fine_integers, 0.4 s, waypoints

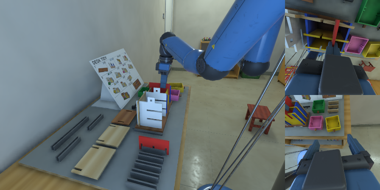R 304 -473 1000, 72 26 -64, 34 -94 1, 94. L 460 -153 963, 8 1 -100, 17 -98 0, 5. Base. Camera 188 583 1267, 43 -80 -42, -89 -46 -4
30381,-47342,99976,-26862,-4753,-12516,9400,46023,-15304,96278,-31199,-2749,-1343,500,0,0,0

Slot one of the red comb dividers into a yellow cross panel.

30399,-47340,99977,-26864,-4754,-12514,9400,45984,-15225,94544,-31220,-2736,-1404,0,2,-4,-4
